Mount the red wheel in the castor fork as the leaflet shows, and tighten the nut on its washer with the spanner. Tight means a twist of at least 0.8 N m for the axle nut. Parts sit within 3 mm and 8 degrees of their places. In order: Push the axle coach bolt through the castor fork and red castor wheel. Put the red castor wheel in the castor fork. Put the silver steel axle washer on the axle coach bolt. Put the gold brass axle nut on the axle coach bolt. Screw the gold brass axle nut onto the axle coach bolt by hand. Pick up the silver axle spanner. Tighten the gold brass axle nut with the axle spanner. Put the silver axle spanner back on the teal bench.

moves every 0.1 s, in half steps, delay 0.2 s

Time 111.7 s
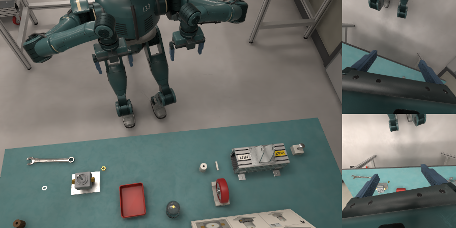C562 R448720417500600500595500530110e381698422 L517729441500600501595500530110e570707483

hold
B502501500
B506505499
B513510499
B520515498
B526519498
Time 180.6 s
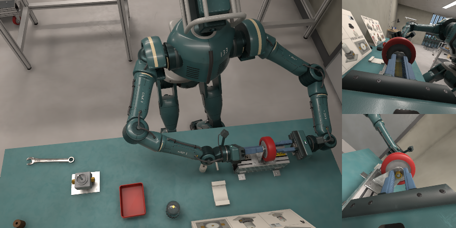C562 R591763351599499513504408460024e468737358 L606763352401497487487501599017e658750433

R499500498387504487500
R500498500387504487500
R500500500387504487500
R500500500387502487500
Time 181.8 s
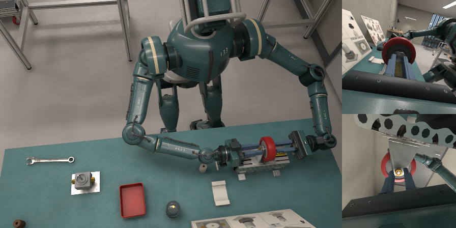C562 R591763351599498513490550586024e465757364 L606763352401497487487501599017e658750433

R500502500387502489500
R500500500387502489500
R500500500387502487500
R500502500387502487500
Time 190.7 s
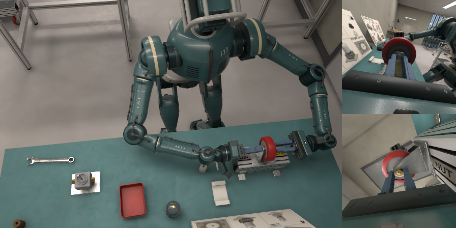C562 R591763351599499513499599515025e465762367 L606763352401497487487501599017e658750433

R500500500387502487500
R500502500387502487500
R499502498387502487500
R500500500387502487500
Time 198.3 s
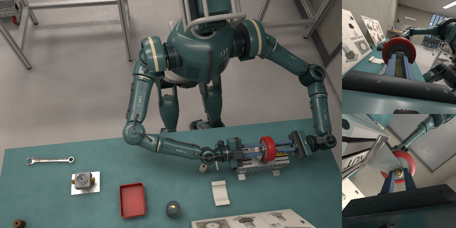C562 R592763351599499512489450586025e465749361 L606763352401497487487501599017e658750433

R500502500387502487500
R498502501387502487500
R498502501387504487500
R500500500389502486500
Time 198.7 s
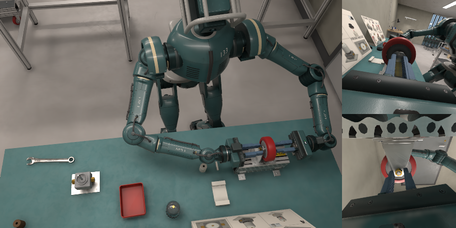C562 R592763351599499513488531594025e465755363 L606763352401497487487501599017e658750433

R500500500387502487500
R500502500387502487500
R500502500387502487500
R500502500387502487500
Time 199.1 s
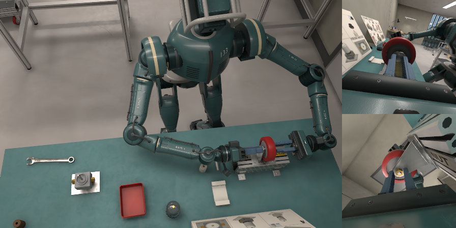C562 R592763351599499513496591541025e465761366 L606763352401497487487501599017e658750433

R500502500387502487500
R500502500387502487500
R500500500387502487500
R499502498387502487500
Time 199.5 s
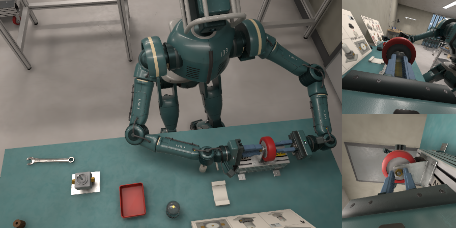C562 R592763351599499513506592461025e467768369 L606763352401497487487501599017e658750433

R500500500387502487500
R500502500387502487500
R500500500387502487500
R500502500387502489500
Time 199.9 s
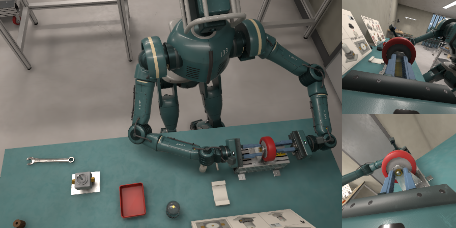C562 R592763351599499512512532406025e469775374 L606763352401497487487501599017e658750433

R500500500387502489500
R500500500408500489500
R500500500451500494500
R500500500485500498500
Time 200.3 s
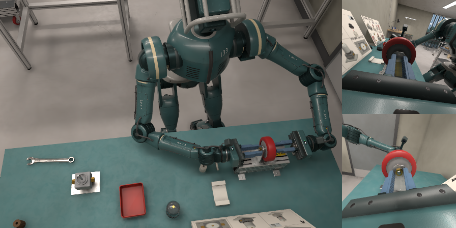C562 R592763351599499512510452413025e472780378 L606763352401497487487501599017e658750433

hold
hold
R500500500500500500490
hold
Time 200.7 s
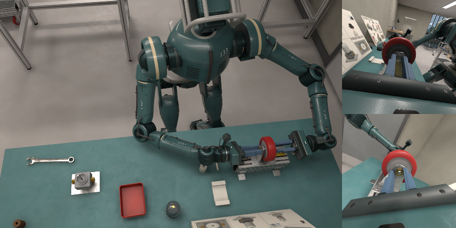C562 R592763351599499512508433426025e473781379 L606763352401497487487501599017e658750433

hold
hold
R501502502521500503500
R501502502562500508497
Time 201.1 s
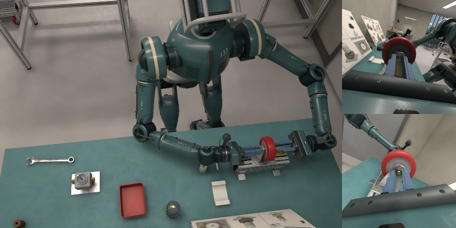C562 R592762351599499512508433426017e473781379 L606763352401497487487501599017e658750433

R501502502594498512500
R501500502605498513500
R501500502605500513500
R500500500605500513500
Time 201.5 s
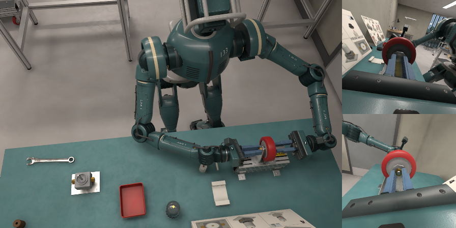C562 R592763351599499512511466406017e471779377 L606763352401497487487501599017e658750433

R500498500606500511500e486470479
R502498499604500512500
R502498499598500511500
R502498499586500510500
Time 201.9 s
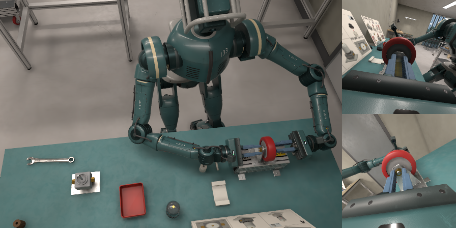C562 R592763351599499512511542410017e468774373 L606763352401497487487501599017e658750433

R502498499575500509500
R502498499572500508500
R502498499572500508500
R502498499570500508500
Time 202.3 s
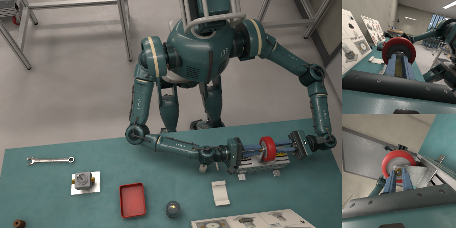C562 R592763351599500512506588453017e467769370 L606763352401497487487501599017e658750433

R502498499570500508500
R502500499570500508500
R502500499570500508500
R502500499570500508500
